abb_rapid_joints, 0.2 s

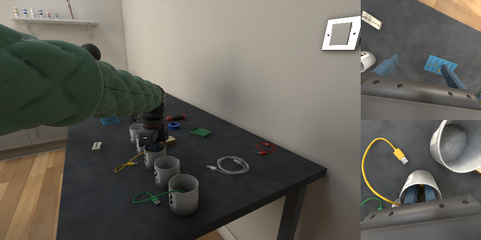R joints 114 45 -122 99 105 -73 99, 812 -275 17, 0 1 -100, 79 62 0, 18. L joints 98 43 -85 107 -82 98 -115, 739 153 137, 0 0 -100, 0 100 0, 110. Torso joints 465. Base. Camera 574 -787 360, 52 78 -34, 83 -56 -1
T_ROB_R: MoveAbsJ [114.2,45.1,-121.8,99.0,104.8,-73.4,98.9], vmax, fine, tool0;
T_ROB_R: g_MoveTo 17.8;
T_ROB_L: MoveAbsJ [97.8,43.0,-84.8,107.1,-81.8,98.2,-115.1], vmax, fine, tool0;
T_ROB_L: g_MoveTo 110.0;
Set_torso [465.2];
Set_base [0.0,0.0,0.0];

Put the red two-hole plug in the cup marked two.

T_ROB_R: g_MoveTo 24.8;
Set_base [-0.1,-0.1,0.0];
